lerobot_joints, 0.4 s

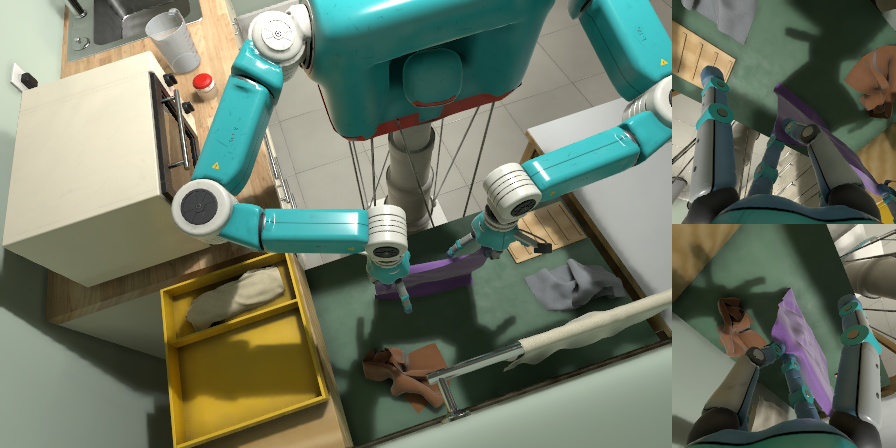R joints 62 51 -72 113 74 -83 -27, 392 -189 978, 0 1 -100, -19 98 1, 0, tips 0 -7 125, 76 0 122, 0 4 127, -75 0 122. L joints 70 22 -74 96 70 -88 -103, 394 20 977, 4 -1 -100, 99 -15 4, 0, tips 0 7 126, 82 0 120, 0 -6 128, -76 0 122. Torso joints 575. Base. Camera 670 -264 1773, -48 0 -88, 25 96 -14
{"right_j1.pos": 61.9, "right_j2.pos": 50.7, "right_j3.pos": -71.6, "right_j4.pos": 112.9, "right_j5.pos": 74.1, "right_j6.pos": -83.4, "right_j7.pos": -27.0, "right_grip.pos": 0, "right_thumb_x.pos": 0.0, "right_thumb_y.pos": -7.4, "right_thumb_z.pos": 125.4, "right_index_x.pos": 75.8, "right_index_y.pos": 0.0, "right_index_z.pos": 121.8, "right_middle_x.pos": 0.0, "right_middle_y.pos": 4.3, "right_middle_z.pos": 127.1, "right_ring_x.pos": -75.4, "right_ring_y.pos": 0.0, "right_ring_z.pos": 122.0, "left_j1.pos": 69.5, "left_j2.pos": 21.9, "left_j3.pos": -73.5, "left_j4.pos": 95.9, "left_j5.pos": 69.5, "left_j6.pos": -88.2, "left_j7.pos": -103.0, "left_grip.pos": 0, "left_thumb_x.pos": 0.0, "left_thumb_y.pos": 6.6, "left_thumb_z.pos": 125.7, "left_index_x.pos": 81.7, "left_index_y.pos": 0.0, "left_index_z.pos": 119.6, "left_middle_x.pos": 0.0, "left_middle_y.pos": -6.2, "left_middle_z.pos": 127.8, "left_ring_x.pos": -75.9, "left_ring_y.pos": 0.0, "left_ring_z.pos": 121.8, "t1.pos": 575.0, "forward.pos": 0.0, "left.pos": 0.0, "turn_left.pos": 0.0}

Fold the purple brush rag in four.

{"right_j1.pos": 65.5, "right_j2.pos": 51.1, "right_j3.pos": -69.5, "right_j4.pos": 110.3, "right_j5.pos": 78.6, "right_j6.pos": -85.7, "right_j7.pos": -32.8, "right_grip.pos": 0, "right_thumb_x.pos": 0.0, "right_thumb_y.pos": 14.6, "right_thumb_z.pos": 111.7, "right_index_x.pos": 75.5, "right_index_y.pos": 0.0, "right_index_z.pos": 122.0, "right_middle_x.pos": 0.0, "right_middle_y.pos": -27.4, "right_middle_z.pos": 106.6, "right_ring_x.pos": -75.0, "right_ring_y.pos": 0.0, "right_ring_z.pos": 122.2, "left_j1.pos": 72.3, "left_j2.pos": 22.6, "left_j3.pos": -70.6, "left_j4.pos": 93.8, "left_j5.pos": 72.6, "left_j6.pos": -90.5, "left_j7.pos": -102.7, "left_grip.pos": 0, "left_thumb_x.pos": 0.0, "left_thumb_y.pos": -17.9, "left_thumb_z.pos": 109.6, "left_index_x.pos": 85.2, "left_index_y.pos": 0.0, "left_index_z.pos": 117.1, "left_middle_x.pos": 0.0, "left_middle_y.pos": 30.2, "left_middle_z.pos": 102.7, "left_ring_x.pos": -75.6, "left_ring_y.pos": 0.0, "left_ring_z.pos": 121.9, "t1.pos": 574.9, "forward.pos": 0.0, "left.pos": 0.0, "turn_left.pos": 0.0}
